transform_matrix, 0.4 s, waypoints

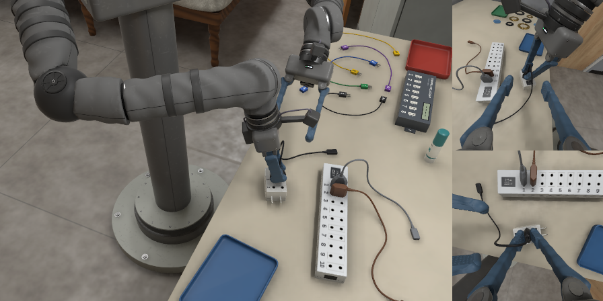R 561 56 63, 14 22 -97, 85 -52 0, 12. L 514 119 121, 50 -63 -59, -79 -62 0, 67. Camera 1015 -341 762, -59 35 -73, 50 86 0
right matrix: 0.500 0.855 0.137 0.561 0.826 -0.519 0.220 0.056 0.259 0.003 -0.966 0.063; gripper: 0.012
left matrix: 0.362 -0.785 0.502 0.514 -0.463 -0.619 -0.634 0.119 0.809 -0.003 -0.588 0.121; gripper: 0.067

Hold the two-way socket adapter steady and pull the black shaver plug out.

right matrix: 0.715 0.671 0.193 0.561 0.649 -0.741 0.171 0.058 0.258 0.003 -0.966 0.062; gripper: 0.000
left matrix: 0.368 -0.778 0.510 0.533 -0.458 -0.628 -0.629 0.091 0.809 -0.002 -0.587 0.075
